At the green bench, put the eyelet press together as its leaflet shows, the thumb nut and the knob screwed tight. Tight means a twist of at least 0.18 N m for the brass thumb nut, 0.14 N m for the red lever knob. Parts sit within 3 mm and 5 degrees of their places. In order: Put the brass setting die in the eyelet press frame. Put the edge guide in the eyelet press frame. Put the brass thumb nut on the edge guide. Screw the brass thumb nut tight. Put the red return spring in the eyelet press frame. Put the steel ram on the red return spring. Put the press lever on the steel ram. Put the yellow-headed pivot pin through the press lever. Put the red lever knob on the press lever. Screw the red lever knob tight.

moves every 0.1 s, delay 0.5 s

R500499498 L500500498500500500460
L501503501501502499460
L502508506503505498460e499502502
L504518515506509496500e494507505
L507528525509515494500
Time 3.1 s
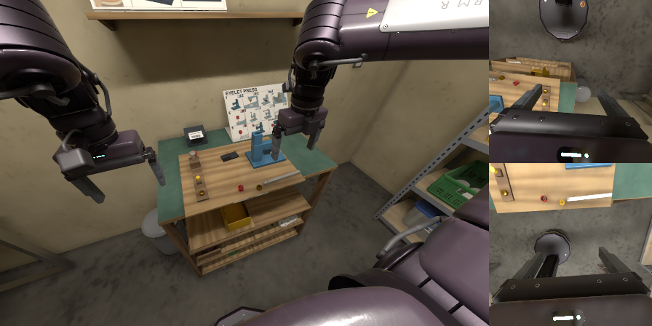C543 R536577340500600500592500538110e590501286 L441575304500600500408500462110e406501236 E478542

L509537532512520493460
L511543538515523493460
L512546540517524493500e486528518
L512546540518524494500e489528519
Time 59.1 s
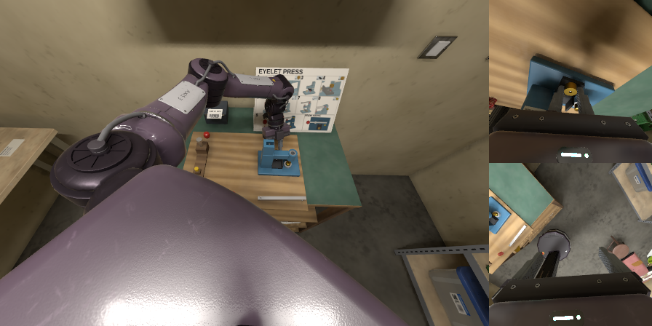C560 R616571252500600500577500436110e594495178 L539662355513590458595500530024e476565342 E540559

L498503495500522501500
L498503495500514501500
hold
hold
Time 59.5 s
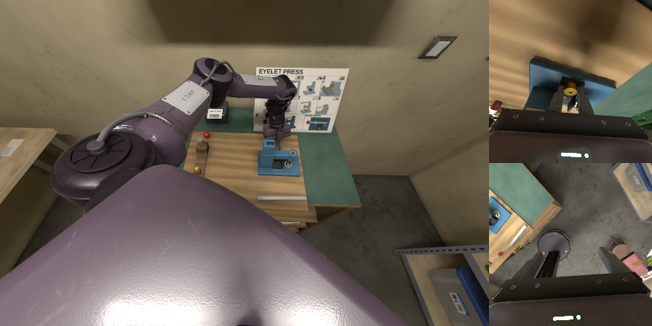C560 R616571252500600500577500436110e594495178 L539662355509590457598500520024e480565341 E540559

hold
L498499498500500500500
hold
hold
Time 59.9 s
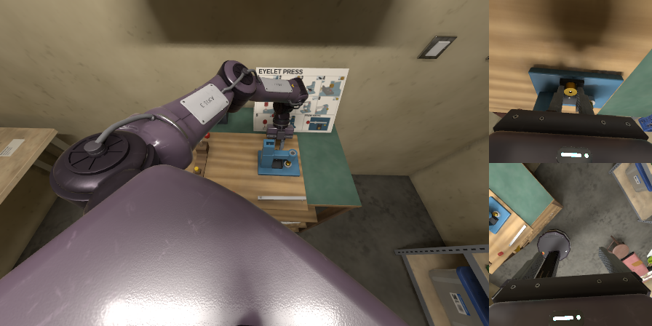C560 R616571252500600500577500436110e594496179 L538662355498590457600501496025e493564336 E540559

hold
L498499498500500500510
L498499498500500500503
hold
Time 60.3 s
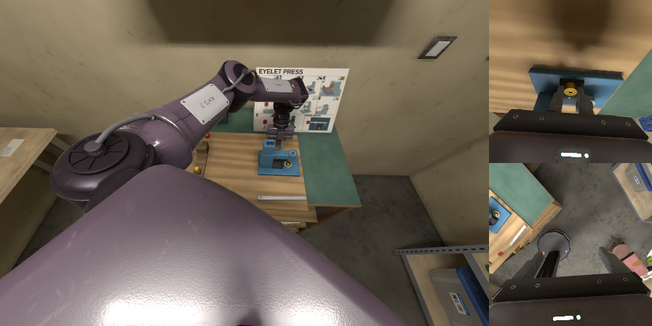C560 R617571252500600500577500436110e594495179 L539662355498590457600500495024e494564336 E540559

hold
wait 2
L498501496500498499500
L498503495500496499500
L497502496500495499500
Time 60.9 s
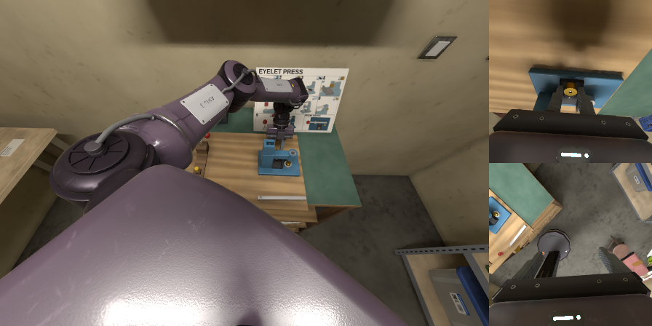C560 R617571252500600500577500436110e594495179 L539662356498590457600500495028e493564336 E540559

L498500497500495500500e495498502
L498499499500497500500
hold
hold
hold
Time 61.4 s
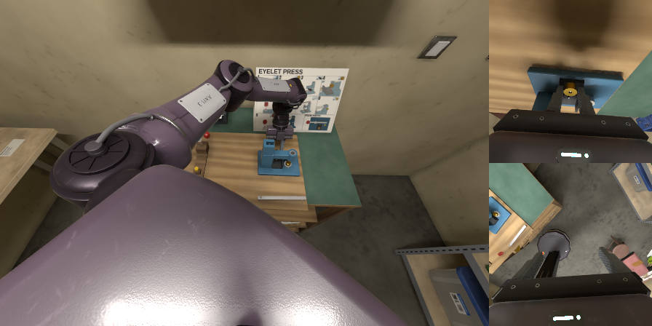C560 R616571252500600500577500436110e594495179 L538663355499590457600500498027e491565337 E540559

hold
L497499493
L496499488
L499499490
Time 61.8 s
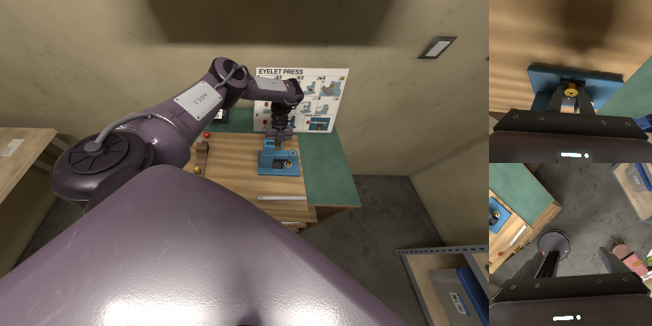C560 R617571252500600500577500436110e594495179 L539663354502590457600500503027e489564338 E540559

L501499497
L501500509
L499500519
L497499514
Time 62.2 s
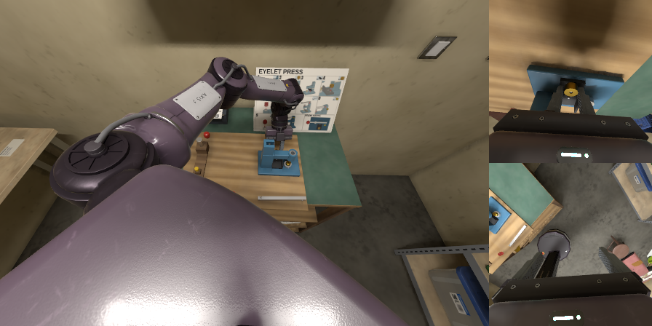C560 R616571252500600500577500436110e594495179 L538663354502590457600500503028e487564339 E540559

L494499502
L494499488
L497499478
L500499482
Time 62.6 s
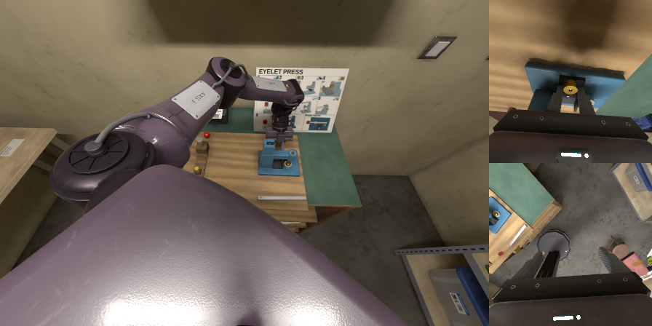C560 R616571252500600500577500436110e594496179 L539663354502590456600500503027e489564338 E540559

L502499494
L501500508
L499500518
L497499514
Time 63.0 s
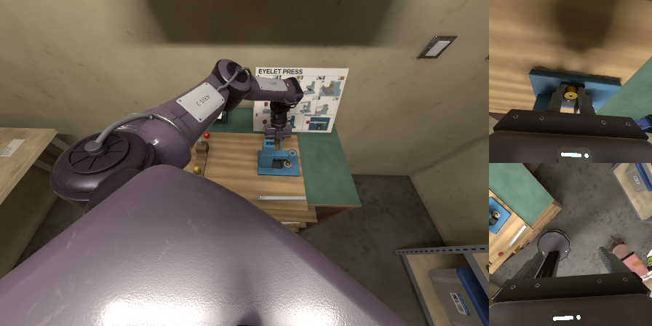C560 R616571252500600500577500436110e593495178 L538663356502590457600499503028e488564338 E540559

L494499503e499497500
L494499488
L496499478
L500499482
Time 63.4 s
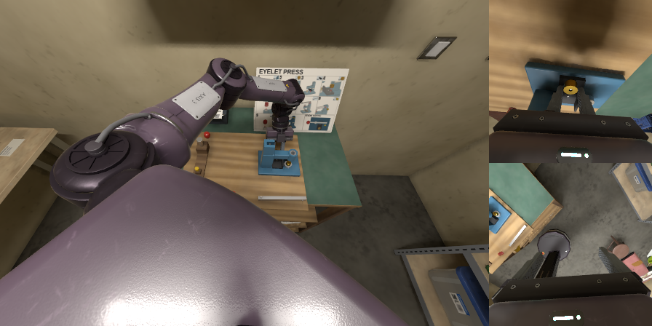C560 R617571252500600500577500436110e594496179 L539663354502590456600500503027e489565338 E540559

L502499494
L501500508
L499500518
L497499514
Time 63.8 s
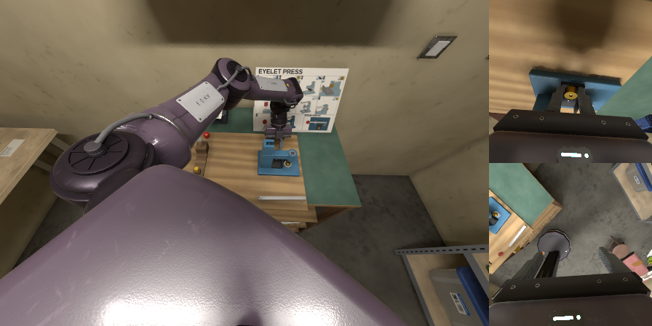C560 R616571252500600500577500436110e593495179 L538663357502590457600500503028e488563338 E540559

L494499503
L494499487
L497499478
L500499482
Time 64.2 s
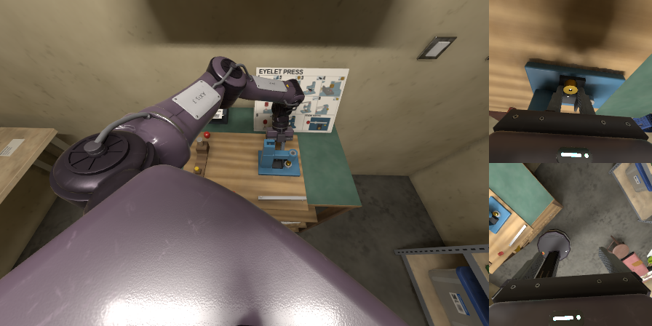C560 R617571252500600500577500436110e594496179 L539663354502590457600500503027e489564339 E540559

L502499493
L501500508
L499500519
L497499514
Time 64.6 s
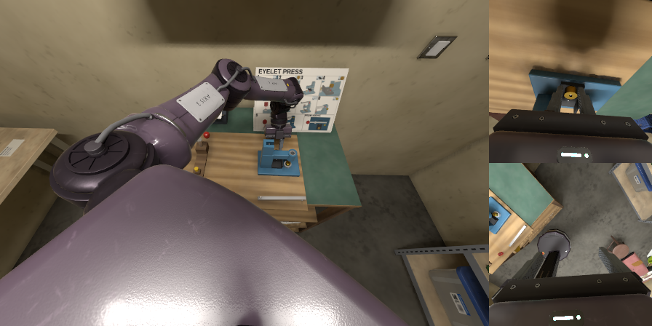C560 R616571252500600500577500436110e593495178 L538663356502590457600500503028e488564338 E540559

L494499504
L495499493
L498499487
L499499489
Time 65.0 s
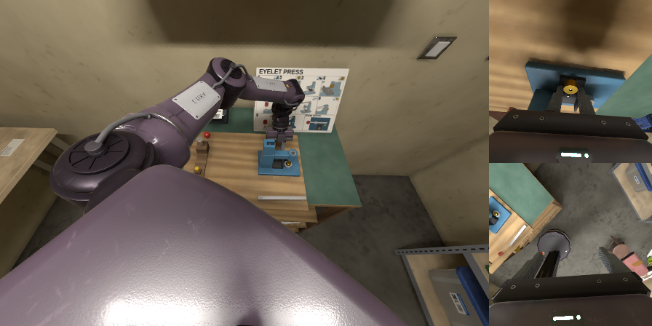C560 R617571252500600500577500436110e594496179 L539663354502590457600500503027e489564338 E540559

hold
hold
hold
hold
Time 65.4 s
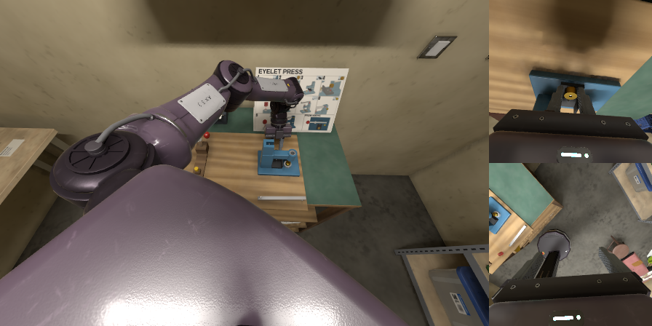C560 R616571252500600500577500436110e593495179 L538663357502590457600500503028e490565337 E540559

hold
L498498499500489500500
L498497500500476500500
L498497501500467500500
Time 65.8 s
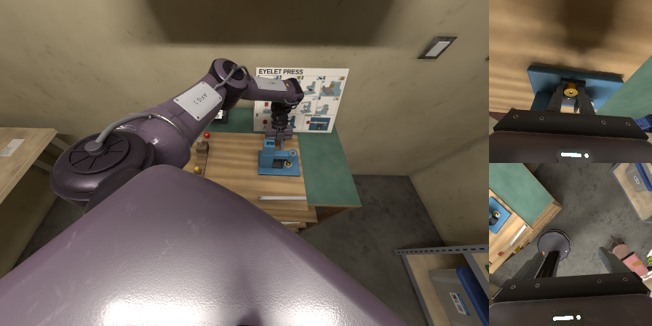C560 R616571252500600500577500436110e594496179 L539663355502590457600500503027e489564338 E540559

L499498501500462500500
L499498501500466500500
L499498500500474500487
L499498499500485500500
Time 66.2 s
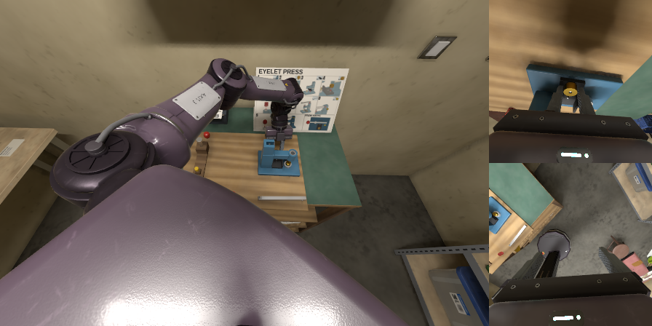C560 R616571252500600500577500436110e594495179 L538663354504590457600500509027e485565339 E540559

hold
hold
hold
hold
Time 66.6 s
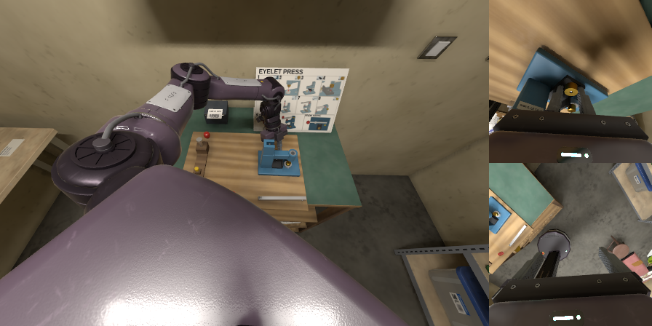C560 R616571252500600500577500436110e594496178 L539663355525590465582500557028e464569342 E540559

L497500497500513500500
L497500497500525501500
L497500497500529501500
L497500497500527501500
